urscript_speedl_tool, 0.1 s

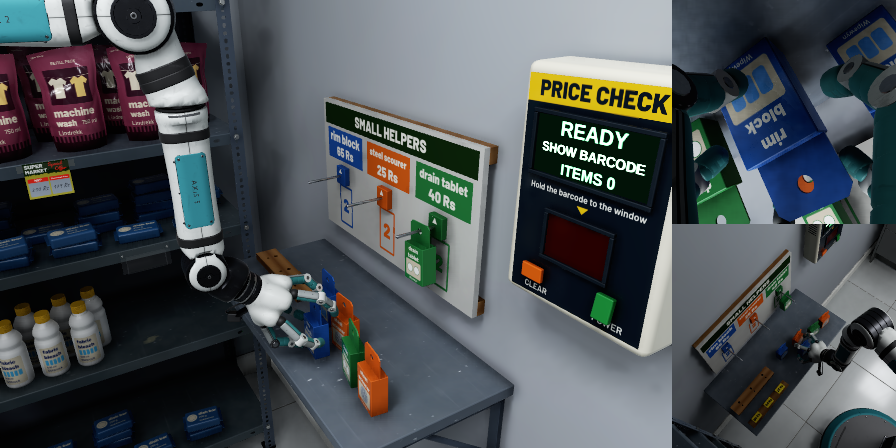R -64 592 896, 69 66 30, 60 -76 26, 86, tips 0 -51 147, 49 -16 147, 30 41 146, -30 42 147, -49 -16 147. Base. Camera 663, -1 40 92, 100 3 0

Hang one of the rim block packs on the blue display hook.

speedl(in_tool([-0.003, 0.002, 0.005, 0.00, 0.00, 0.00]), a=5)
rq_move(118)
set_thumb([0.000, 0.000, 0.000])
set_index([0.000, 0.000, 0.000])
set_middle([0.000, 0.000, 0.000])
set_ring([0.000, 0.000, 0.000])
set_little([0.000, 0.000, 0.000])
set_base([0.000, 0.000, 0.00])
